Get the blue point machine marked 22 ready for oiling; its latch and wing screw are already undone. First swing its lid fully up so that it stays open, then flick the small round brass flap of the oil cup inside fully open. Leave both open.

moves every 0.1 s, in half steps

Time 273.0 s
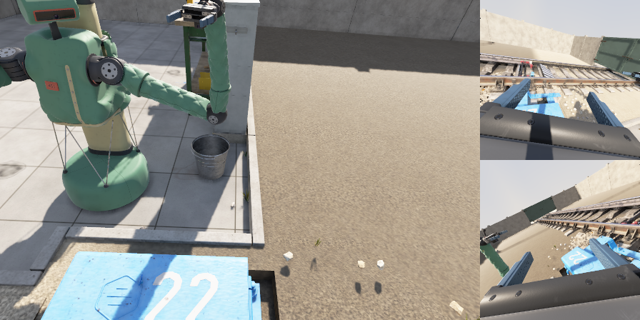C538 R286557423591507460460519410110e156648465 L456547485465507407406502535110e477666557

R497498503 L497496503
L495512494500500496500
L491538480500500489500
L488566464499502483500
L484582455500504480500
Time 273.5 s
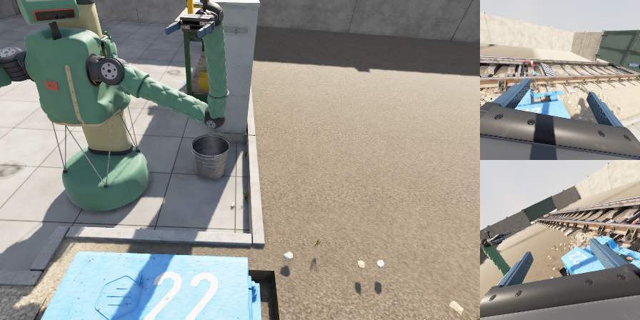C538 R286557424591507460460519411110e156648465 L454557479465510407407510536110e475672555

L482592449501504478500
L479596448502502475500
L479600448501502473500
L479602448501502473500
R498496501 L478600451502504475500
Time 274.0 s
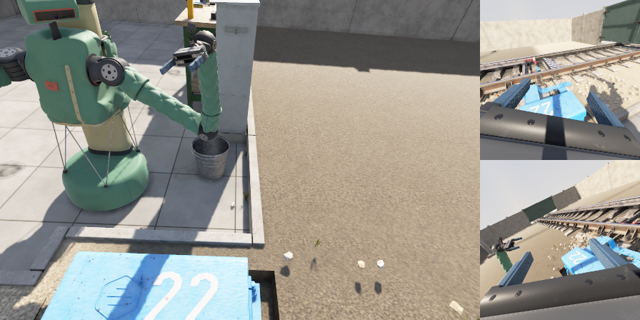C538 R286557424591507460460519410110e156648465 L449584465466518408413531538110e467691553

L477602449504504474500
L478600451504502474500
L479600453502502475500
L478600455502504475500
L477602453501504473500
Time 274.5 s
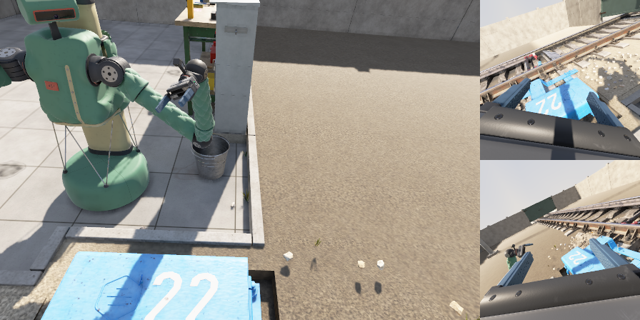C538 R286557423591507460460519410110e156648465 L444611452468527409423549541110e458706558

L477602453501502473500
L476600456502502475500
L474604457501504473500e467546524
L477600458501504473500e468542521
L477602458499502474500
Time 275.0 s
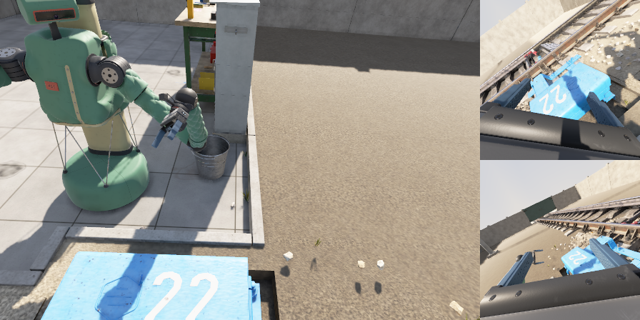C538 R286557423591507460460519411110e156648464 L438639440473535410438566544110e450719564

L476600460499502474500
L474606461497502475500
L474602461497502475500
L473600464497502475500e464536523
L474600466496502476500e461536522
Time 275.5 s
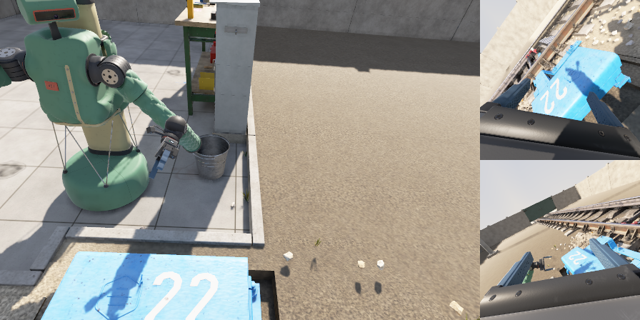C538 R286557423591507460460519411110e156648464 L431666429480537409456579542110e441728572

L474602466496500476500e460538522
L474604466496500476500e459534521
L472602467494500476500e456534520
L473600468491500475500e454534520
L474602470491500475500e453536517
